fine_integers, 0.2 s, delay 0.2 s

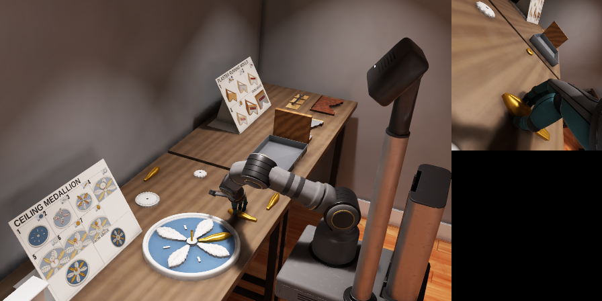R 475 -210 12, 0 0 -100, -3 -100 0, 25, tips 13 20 105, 18 57 105, 3 58 105. Base. Camera -149 1230 1146, 38 -79 -48, -89 -45 4
47476,-21040,1235,-31403,470,-29,2520,1281,1981,10460,1785,5720,10534,345,5802,10537,0,0,0

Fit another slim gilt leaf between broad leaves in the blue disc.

47446,-20735,2585,-31441,-666,49,954,1394,3154,10190,1785,4919,10334,345,5202,10337,-10,1,0
